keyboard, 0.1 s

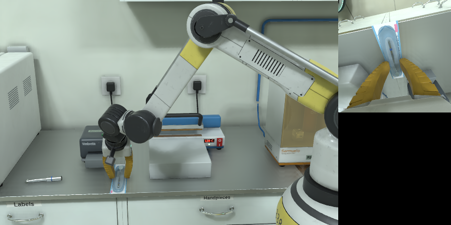R -168 614 1185, -2 91 42, -100 0 -6, 29. Camera 625, 0 31 95, 100 0 0

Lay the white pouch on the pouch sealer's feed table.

> r5 x8
